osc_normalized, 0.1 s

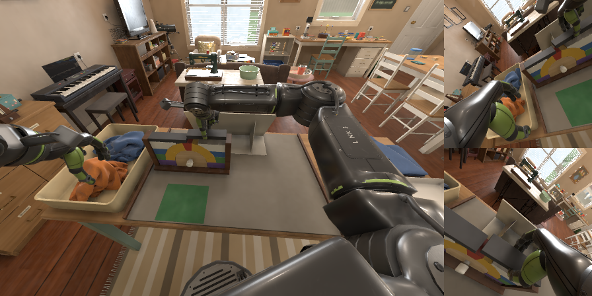R 561 -126 1008, -2 -3 -100, 91 -41 0, 40, tips 14 18 124, 24 73 125, 6 73 125, -11 43 56, -22 42 51. L 435 198 1076, 1 1 -100, -98 19 0, 62, tips 14 -8 124, 24 -85 125, 6 -85 125, -10 -40 66, -21 -39 60. Base. Head -20 45. Camera 100 -27 1386, 66 -24 -71, -34 -94 0

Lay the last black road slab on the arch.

[0.001, 0.002, -0.024, -0.012, 0.006, 0.008, 0.47, 0.000, 0.000, 0.000, 0.000, 0.000, 0.000, 0.000, 0.000, 0.000, 0.000, 0.000, 0.000, 0.000, 0.000, 0.000, 0.000, 0.000, 0.000, 0.000, 0.000, 0.000, -0.30, 0.000, 0.000, 0.000, 0.000, 0.000, 0.000, 0.000, 0.000, 0.000, 0.000, 0.000, 0.000, 0.000, 0.000, 0.000, 0.000, 0.000, 0.000, 0.000, 0.000]
